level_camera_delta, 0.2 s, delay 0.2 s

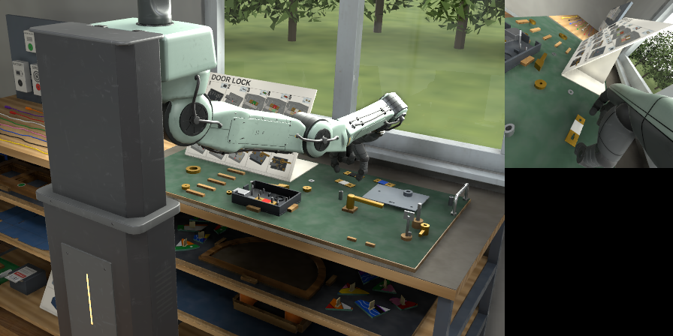R 305 690 1710, 0 100 0, -67 1 74, 42, tips 19 14 144, 19 99 145, 8 52 89, -13 49 79. Base. Camera 735, 0 37 93, 100 -1 0

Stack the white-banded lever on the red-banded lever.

R497505496500500500499t500500500i500500500m500500500r500500500 B500500500
